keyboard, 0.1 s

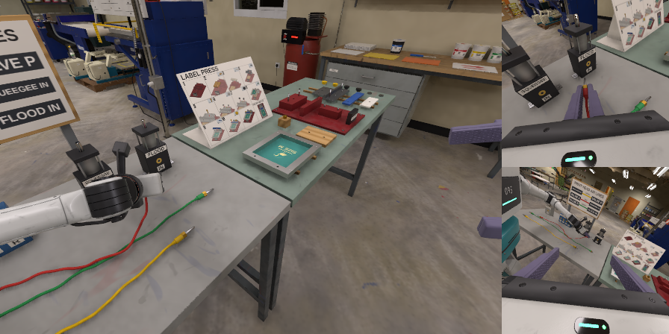R 263 165 208, -87 33 37, 30 -23 92, 128. L -294 412 491, -21 54 82, 97 0 25, 13. Base. Camera 490, 0 60 80, 100 0 0

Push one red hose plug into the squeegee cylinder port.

L> a4 s9 q4 x13
